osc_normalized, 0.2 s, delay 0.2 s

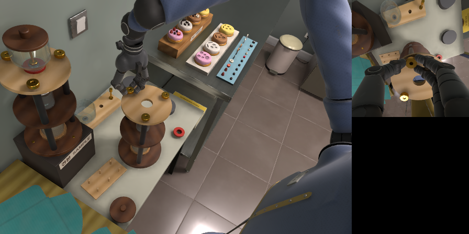R 773 20 1098, 0 0 -100, -22 -97 0, 19, tips 0 -22 177, 15 20 179, -15 20 179. Camera 298 517 1816, 29 -56 -77, -75 -64 18

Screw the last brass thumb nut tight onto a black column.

[0.006, -0.002, -0.001, 0.003, 0.000, -0.605, 0.94, 0.000, 0.000, 0.000, 0.000, 0.000, 0.000, 0.000, 0.000, 0.000]
